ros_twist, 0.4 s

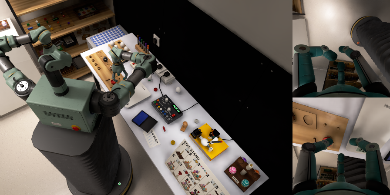R 505 -105 105, 0 -1 -100, -87 -50 1, 50, tips 0 -33 147, 28 16 146, -28 16 147. L 419 301 267, 0 0 -100, -1 -100 0, 10, tips 0 0 147, 16 -10 109, -16 -10 108. Base. Camera -520 -510 1362, 57 12 -81, 19 -98 0

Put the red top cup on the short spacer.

right_twist: {linear: {x: 0.011, y: 0.076, z: -0.064}, angular: {x: 0.00, y: 0.01, z: -0.32}}
right_gripper: {position: 0.050}
right_thumb: {thumb_x: 0.000, thumb_y: 0.000, thumb_z: 0.000}
right_index: {index_x: 0.000, index_y: 0.000, index_z: 0.000}
right_middle: {middle_x: 0.000, middle_y: 0.000, middle_z: 0.000}
left_twist: {linear: {x: 0.000, y: 0.001, z: 0.000}, angular: {x: 0.00, y: 0.00, z: 0.00}}
left_gripper: {position: 0.010}
left_thumb: {thumb_x: 0.000, thumb_y: 0.000, thumb_z: 0.000}
left_index: {index_x: 0.000, index_y: 0.000, index_z: 0.000}
left_middle: {middle_x: 0.000, middle_y: 0.000, middle_z: 0.000}
cmd_vel: {linear: {x: 0.000, y: 0.000}, angular: {z: 0.000}}
